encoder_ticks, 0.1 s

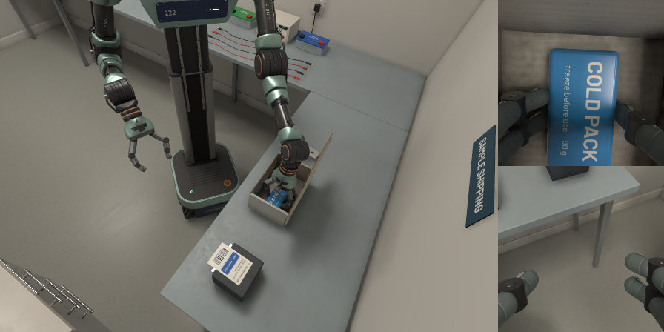R joints -22 14 127 20 -59 79, 454 -227 174, 68 21 -70, 31 -95 2, 74, tips 0 -46 145, 12 45 147, -12 46 147. L joints 41 -4 33 7 -66 40, 632 161 23, 14 -16 -98, -77 -64 -1, 54, tips 0 36 146, 12 -34 147, -12 -34 147. Torso joints 881. Base. Camera 1029 -156 882, -53 25 -81, 33 94 7
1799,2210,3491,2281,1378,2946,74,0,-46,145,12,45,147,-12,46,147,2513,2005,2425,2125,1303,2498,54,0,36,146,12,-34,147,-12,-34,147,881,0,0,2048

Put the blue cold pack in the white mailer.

1848,2260,3454,2406,1393,2795,52,0,-33,145,12,33,147,-12,34,147,2509,2005,2437,2124,1295,2499,55,0,38,146,12,-36,147,-12,-36,147,881,0,0,2048
